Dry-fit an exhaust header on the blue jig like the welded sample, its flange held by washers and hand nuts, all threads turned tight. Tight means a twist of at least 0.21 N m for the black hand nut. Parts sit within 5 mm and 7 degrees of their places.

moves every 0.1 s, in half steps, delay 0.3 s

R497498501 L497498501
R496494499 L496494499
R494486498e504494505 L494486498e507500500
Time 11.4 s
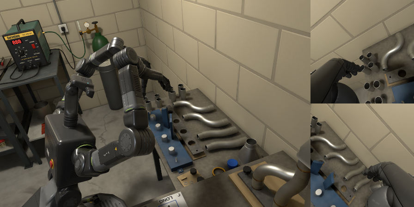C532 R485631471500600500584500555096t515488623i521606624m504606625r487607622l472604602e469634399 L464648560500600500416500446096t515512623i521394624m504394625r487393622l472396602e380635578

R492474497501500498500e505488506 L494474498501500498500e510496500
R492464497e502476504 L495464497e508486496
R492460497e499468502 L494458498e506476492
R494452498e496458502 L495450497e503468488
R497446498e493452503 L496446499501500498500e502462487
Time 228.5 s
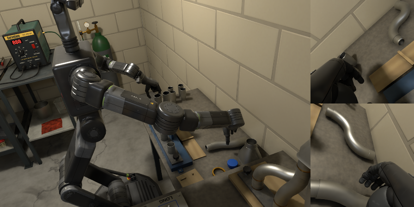C532 R565707473501600500516500599054t515512625i521581626m504581625r487582622l472583610e497631423 L477692569500600500403500477026t515482624i515425625m506457575r490460566l479461560e396648619

R497512501
R497524501500498500500t500503500i500497500m500497500r500497500l500499500
R494534501t500505500i500495500m500495500r500495500l500496500
R496534499500498500500t500505500m500495500r500495500
R497532501500498500500t500505500i500494500m500495500r500495500l500497500
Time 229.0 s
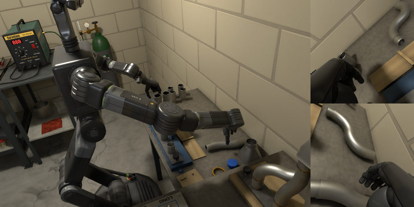C532 R565708473501600500516500599054t515512625i521581626m504581625r487582622l472583610e497632425 L477692569500600500403500477026t515482624i515425625m506457575r490460566l479461560e396648619

R498524499t500505500i500494500m500495500r500495500l500497500
R497514501i500494500m500495500r500495500l500497500
Rt500505500i500494500m500495500r500499500l500497500
Rt500505500i500493500m500501500r500501500l500497500
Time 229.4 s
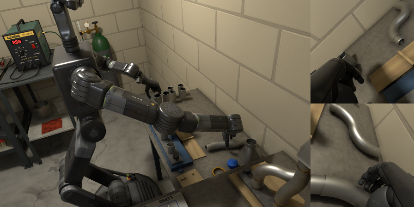C532 R564715473500600500515500599042t515518625i521575626m504575625r487576622l472579610e497636430 L477692569500600500403500477026t515482624i515425625m506457575r490460566l479461560e396648619

Rt500501500i500498500m500499500r500499500l500496500
Rt500512497i499493498m500496499l500491500
Rt502524493i499487496m500492498r500497499
R498498499t503532489i499483494m500491497r500496499
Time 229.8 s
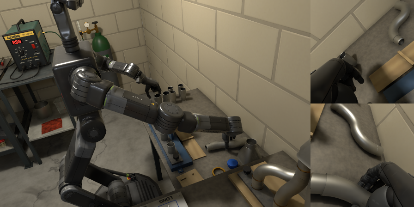C532 R564717473500600500515500599036t515521625i521570626m504573626r487574622l472575610e497636431 L477692569500600500403500477026t515482624i515425625m506457575r490460566l479461560e396648619

R498496499
R498484499t502531489i500481494m500490497l500498499
R498466499502498497500t502531490r501497500l500498499
R497446498506494492500t501530490r501497500
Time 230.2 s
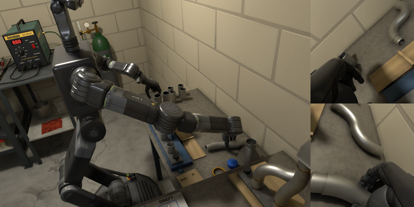C532 R564717473500600500514500599032t516523624i521569625m504571625r487572621l472568610e497636431 L477692569500600500403500477026t515482624i515425625m506457575r490460566l479461560e396648619

R492432494510490485500
R483424489514488480500
R477416484517486475500t500531489r500496499
R465416481518484474500
